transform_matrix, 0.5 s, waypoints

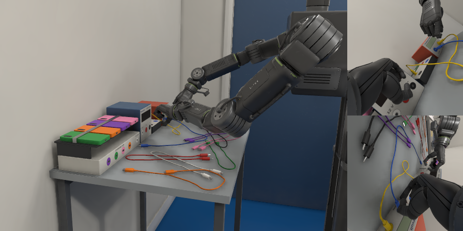R 585 -382 887, 56 -13 -82, -2 98 -17, 7, tips 14 26 90, 15 53 91, 5 36 62, -8 34 55, -18 33 50. L 606 -177 895, 58 -25 -77, -58 53 -61, 6, tips 14 -26 90, 15 -52 91, 5 -36 62, -8 -34 56, -18 -33 50. Base. Camera 178 1122 1255, 26 -93 -24, -96 -27 1
right matrix: -0.827 -0.017 0.561 0.585 -0.112 0.985 -0.135 -0.382 -0.550 -0.174 -0.817 0.887; gripper: 0.007; thumb: 0.014 0.026 0.090; index: 0.015 0.053 0.091; middle: 0.005 0.036 0.062; ring: -0.008 0.034 0.055; little: -0.018 0.033 0.050
left matrix: -0.566 -0.583 0.583 0.606 -0.808 0.531 -0.254 -0.177 -0.161 -0.615 -0.772 0.895; gripper: 0.006; thumb: 0.014 -0.026 0.090; index: 0.015 -0.052 0.091; middle: 0.005 -0.036 0.062; ring: -0.008 -0.034 0.056; little: -0.018 -0.033 0.050
base: 0.000 0.000 0.000

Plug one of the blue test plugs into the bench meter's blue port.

right matrix: -0.877 0.374 0.302 0.611 0.322 0.923 -0.210 -0.389 -0.358 -0.087 -0.930 0.942; thumb: 0.014 0.027 0.090; index: 0.015 0.054 0.091; middle: 0.005 0.037 0.062
left matrix: -0.566 -0.583 0.582 0.606 -0.808 0.531 -0.254 -0.177 -0.161 -0.615 -0.772 0.895; middle: 0.005 -0.036 0.063; ring: -0.008 -0.035 0.056; little: -0.017 -0.033 0.051
